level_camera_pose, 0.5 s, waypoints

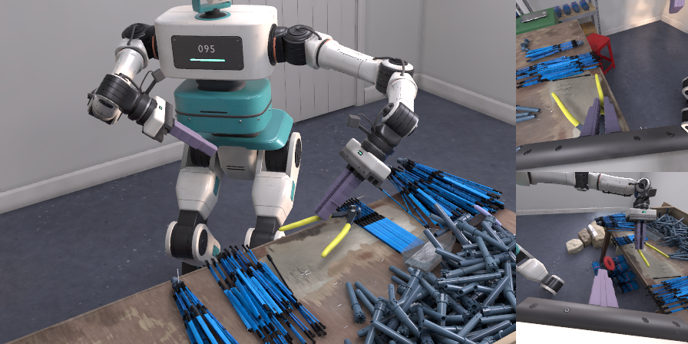R -149 663 1409, 77 64 8, 10 1 -99, 0. L 98 758 1261, -67 71 -22, -31 0 95, 10. Camera 816, -3 46 89, 100 6 0
R463666602577564508510501401000 L525690565433571478469500595010

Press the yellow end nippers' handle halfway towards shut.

L503679609430571502503500600000
